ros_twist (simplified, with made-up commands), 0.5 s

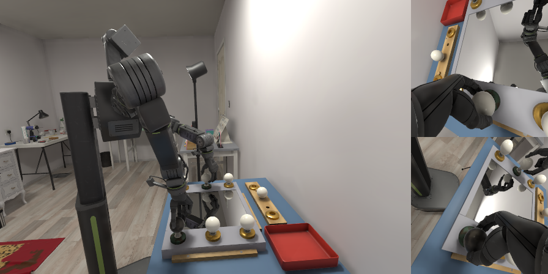R 145 -402 93, -29 -38 -88, 64 60 -48, 43, tips 12 12 104, 20 68 105, 5 68 105, -8 35 47, -18 35 43. L 418 -128 92, -15 46 -87, -38 79 48, 43, tips 12 -11 105, 20 -66 105, 5 -66 105, -9 -35 47, -18 -35 43. Base. Camera -45 -953 506, 48 85 -20, 87 -50 -4

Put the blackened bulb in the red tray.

right_twist: {linear: {x: -0.004, y: 0.000, z: 0.007}, angular: {x: -0.01, y: 0.01, z: 2.17}}
right_gripper: {position: 0.028}
right_thumb: {thumb_x: 0.000, thumb_y: 0.000, thumb_z: 0.000}
right_index: {index_x: 0.000, index_y: -0.002, index_z: 0.000}
right_middle: {middle_x: 0.000, middle_y: -0.002, middle_z: -0.001}
right_ring: {ring_x: 0.000, ring_y: 0.003, ring_z: -0.002}
right_little: {little_x: 0.000, little_y: 0.000, little_z: 0.000}
left_twist: {linear: {x: 0.002, y: 0.003, z: 0.005}, angular: {x: 0.01, y: -0.02, z: 2.15}}
left_gripper: {position: 0.028}
left_thumb: {thumb_x: 0.000, thumb_y: 0.000, thumb_z: 0.000}
left_index: {index_x: 0.000, index_y: 0.000, index_z: 0.000}
left_middle: {middle_x: 0.000, middle_y: 0.000, middle_z: 0.000}
left_ring: {ring_x: 0.000, ring_y: 0.000, ring_z: 0.000}
left_little: {little_x: 0.000, little_y: 0.000, little_z: 0.000}
cmd_vel: {linear: {x: 0.000, y: 0.000}, angular: {z: 0.000}}
